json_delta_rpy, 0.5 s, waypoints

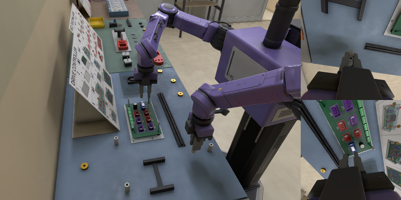R 469 -165 93, 0 0 -100, 96 -29 0, 21. L 381 142 79, 0 0 -100, -10 -100 0, 15. Base. Camera 707 562 696, -26 -72 -64, -95 32 3

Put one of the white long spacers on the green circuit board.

{"right": {"position": {"x": -52.3, "y": 3.4, "z": 33.8}, "rotation": {"roll": 0.1, "pitch": 0.3, "yaw": -59.8}, "grip": 0.32}, "left": {"position": {"x": 63.5, "y": -111.5, "z": 44.0}, "rotation": {"roll": -0.2, "pitch": 0.0, "yaw": -0.1}, "grip": 0.00}}
